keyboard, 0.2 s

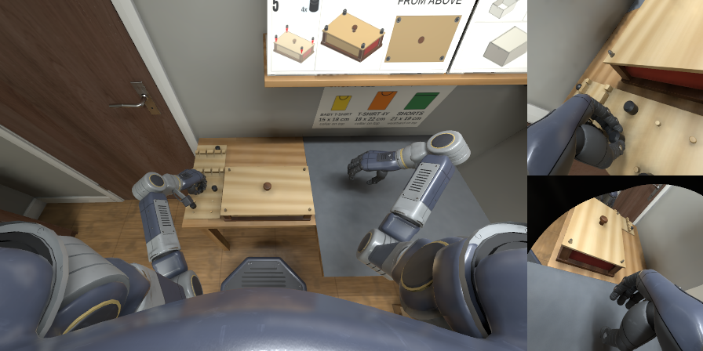R 336 576 316, 0 100 0, -92 0 38, 42, tips 15 18 124, 21 75 126, 4 76 126, -13 76 122, -27 78 110. L -255 697 333, 0 100 0, -51 0 -86, 11, tips 14 -35 123, 20 -60 126, 4 -63 126, -13 -54 122, -27 -56 109. Base. Head 0 60. Camera 724, 0 87 50, 100 0 0

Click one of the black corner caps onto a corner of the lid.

R> x1 L> x11 thumb 0 2 1 index 0 1 -1 middle 0 2 -1
